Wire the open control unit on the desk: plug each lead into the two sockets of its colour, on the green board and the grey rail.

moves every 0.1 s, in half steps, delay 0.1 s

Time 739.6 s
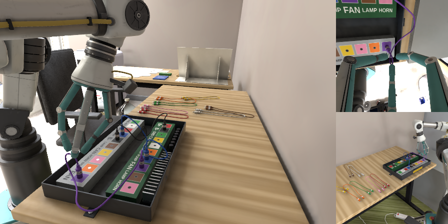C521 R453560344472594480435466432022t500483699i515509699m485509699e414501296

R505482515511484500500e470480500
R510470525522468497500e459462503
R517466536531452496500e452450504
R523462544539438492500e451466502
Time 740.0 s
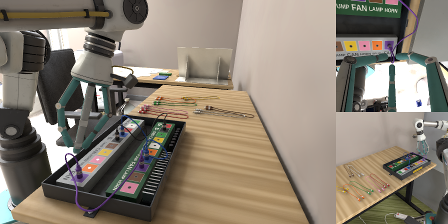C521 R454557346474595484441471424022t500483699i515509699m485509699e412499296

R525466551544428488500e458498500
R528470554546422484500e464530494
R529474557545420482500
R531480564540422482500
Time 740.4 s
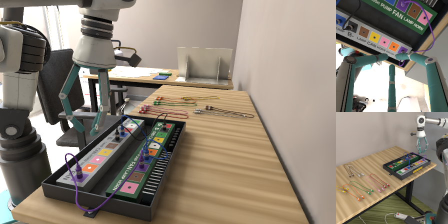C521 R459551356484599501478497402022t500483699i515509699m485509699e409496296

R531486576535426485500
R535496593528434493500
R538506611520442503500
R541518626513448511500
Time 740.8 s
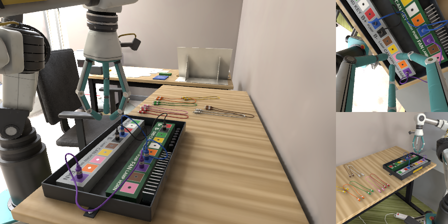C521 R464548369489598517525519405022t500483699i515509699m485509699e416503296

R542526635511452517500
R542532640510456518500
R542534642512456521500
R540536641514458520500
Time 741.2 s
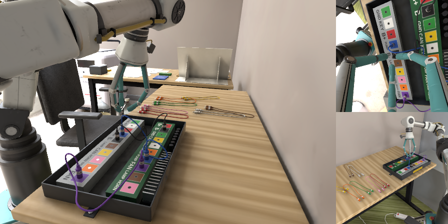C521 R471551393474595519551530419022t500483699i515509699m485509699e449508306

R540538641516458520500e623544602
R540536641519460519500e608542610
R542536642521460520500e595544616
R540538639522460521500e583546620
